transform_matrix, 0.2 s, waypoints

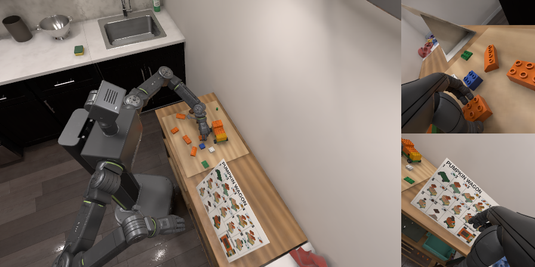R 360 -338 1152, 0 0 -100, 91 42 0, 81, tips 13 -10 103, 18 89 104, 3 90 105, -11 90 102, -24 88 86. L 441 282 852, 1 -3 -100, -43 90 -4, 36, tips 13 -15 104, 20 -63 105, 5 -64 105, -8 -34 55, -18 -33 50. Base. Camera 480 -497 2068, -4 55 -83, 99 10 2
right matrix: -0.422 0.906 -0.001 0.360 0.906 0.422 0.003 -0.338 0.004 0.000 -1.000 1.152; gripper: 0.081; thumb: 0.013 -0.010 0.103; index: 0.018 0.089 0.104; middle: 0.003 0.090 0.105; ring: -0.011 0.090 0.102; little: -0.024 0.088 0.086
left matrix: -0.904 -0.427 0.014 0.441 -0.427 0.904 -0.033 0.282 0.002 -0.036 -0.999 0.852; gripper: 0.036; thumb: 0.013 -0.015 0.104; index: 0.020 -0.063 0.105; middle: 0.005 -0.064 0.105; ring: -0.008 -0.034 0.055; little: -0.018 -0.033 0.050
base: 0.000 0.000 0.000

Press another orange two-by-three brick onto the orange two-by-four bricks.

right matrix: -0.422 0.906 -0.001 0.360 0.906 0.422 0.004 -0.339 0.004 0.001 -1.000 1.152
left matrix: -0.904 -0.427 0.015 0.442 -0.427 0.904 -0.033 0.282 0.001 -0.036 -0.999 0.849; gripper: 0.029; thumb: 0.013 -0.019 0.104; index: 0.020 -0.058 0.105; middle: 0.005 -0.059 0.105
